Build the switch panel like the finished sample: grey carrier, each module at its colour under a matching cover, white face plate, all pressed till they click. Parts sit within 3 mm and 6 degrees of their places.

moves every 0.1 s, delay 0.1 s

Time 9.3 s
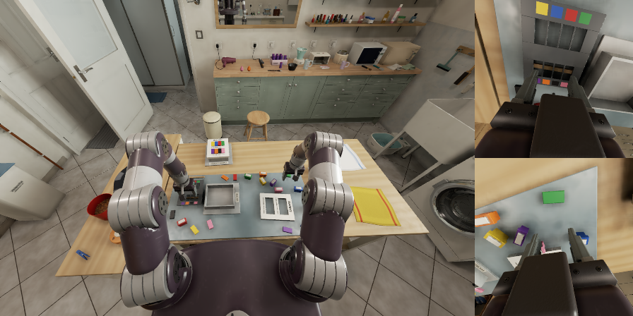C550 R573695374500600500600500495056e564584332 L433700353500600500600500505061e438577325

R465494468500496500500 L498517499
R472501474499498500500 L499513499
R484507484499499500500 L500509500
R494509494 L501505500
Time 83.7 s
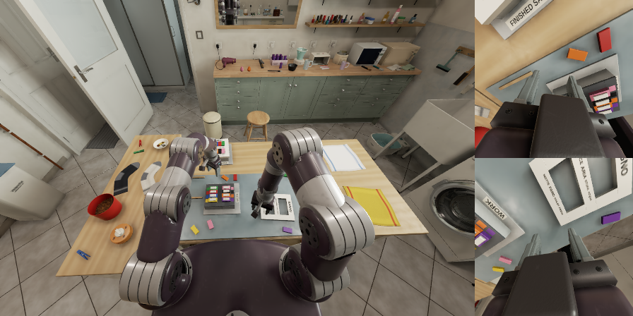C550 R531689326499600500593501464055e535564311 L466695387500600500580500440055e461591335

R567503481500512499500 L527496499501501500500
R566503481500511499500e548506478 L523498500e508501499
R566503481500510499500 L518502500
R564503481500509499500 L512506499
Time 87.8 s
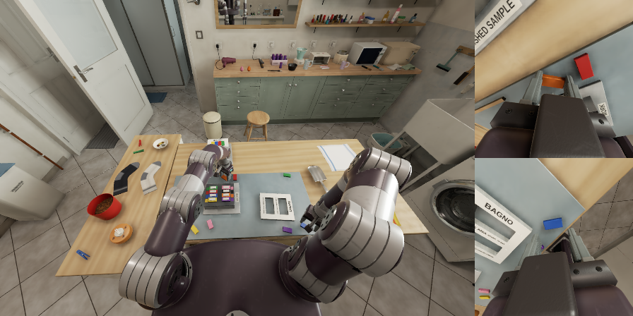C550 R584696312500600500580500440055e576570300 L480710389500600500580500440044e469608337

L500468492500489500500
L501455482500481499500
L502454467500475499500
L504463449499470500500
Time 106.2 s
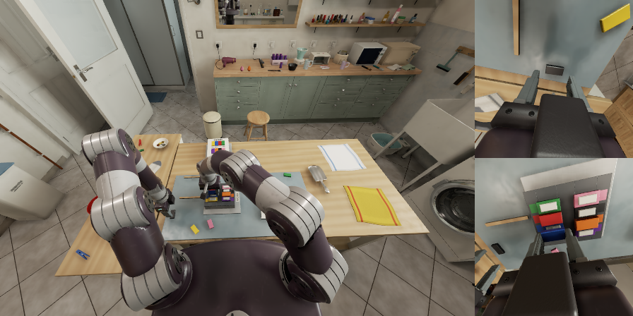C550 R468687349500600500600500505044e502582311 L415696331500600499509499400056e422570318

R501511497 L501506498
R501512498 L501509499500499500500
R501510500 L502512499
R500506501 L502514499501499501500
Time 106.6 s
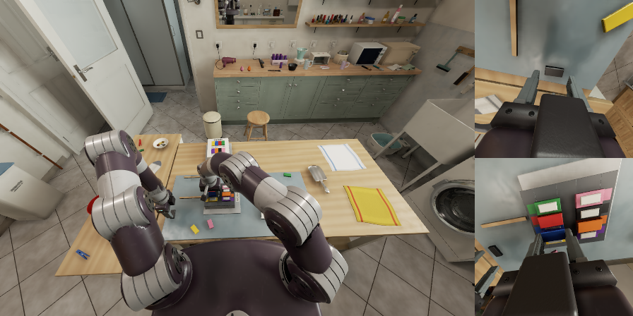C550 R468691349500600500600500505044e501585312 L415699330500600499510499400056e421572319

R499502502500500500500 L502514499501498501500
R500500499 L502512498
R501500496e501502496 L501510499e499506503
R503500497 L500509499
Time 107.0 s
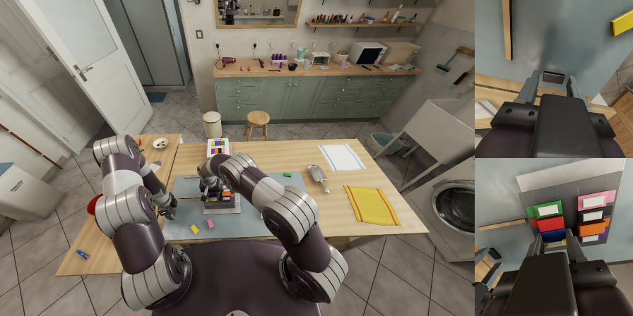C550 R468693349500600500600500505044e500587312 L415705330500600500512500401056e420578322

R505500499 L500506499
R503500499 L501504499
R501501499 L502502499
L502500499
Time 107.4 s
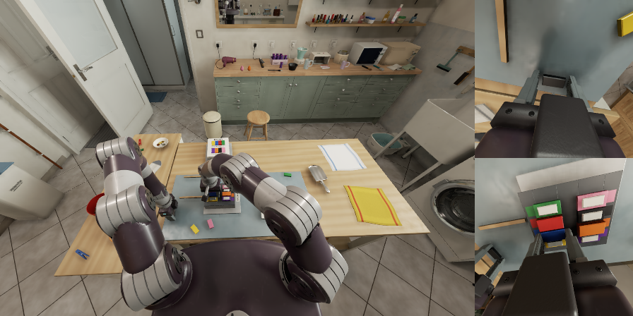C550 R468693349500600500600500505044e502586312 L416708330500600500512500401056e420581323

hold
hold
hold
hold
R501505498 L501499499500500500477
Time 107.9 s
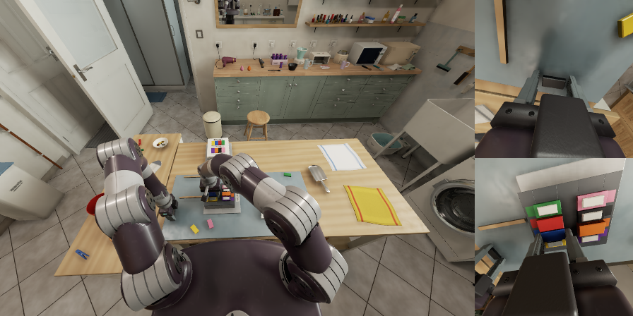C550 R468693349500600500600500505044e501587312 L415708330500600500512500401056e420581322

R502509498
R502512497
R503513497
R502508498
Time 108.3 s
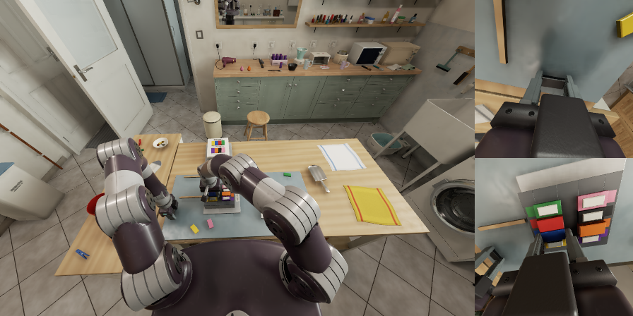C549 R467693350500600501600500505044e501587313 L415708331500600500512500401044e419581323

R502501498
R502500499
hold
hold
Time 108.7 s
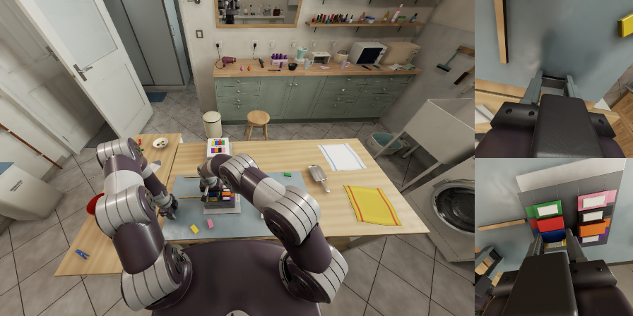C550 R468693349500600500600500505044e501587312 L415708330500600500512500401044e420581322

hold
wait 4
R501500498500500500512
hold
hold
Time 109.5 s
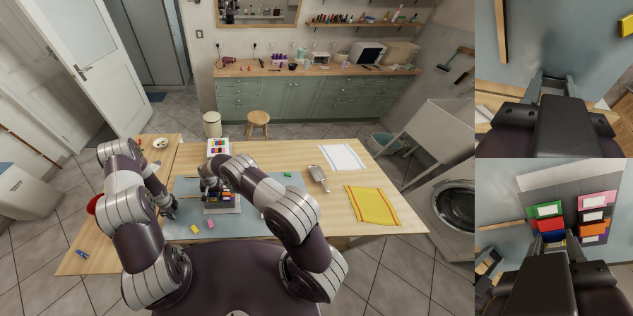C550 R468693349500600500600500505046e501587312 L415708330500600500512500401044e420581322

hold
R501492500 L501494499500499500500
R501481500 L502484499500496500500
R513478495500501500500 L507471501500489500500
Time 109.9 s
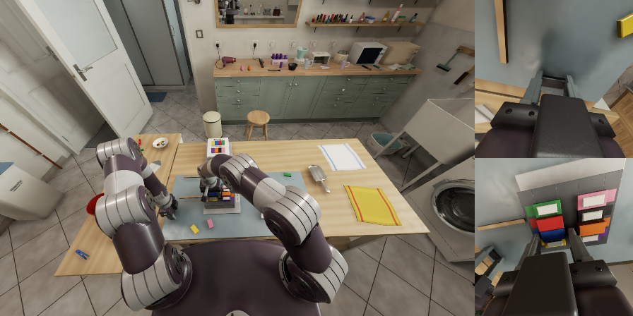C550 R468692349500600500600500505056e501586311 L416707330500600500513500401044e420580322

R535484488500502500500 L515458504500482500500
R554492482500503500500 L530458510500475500500
R564498478500504500500 L546469517499469500500
R567502477500505500500 L556480522499464500500
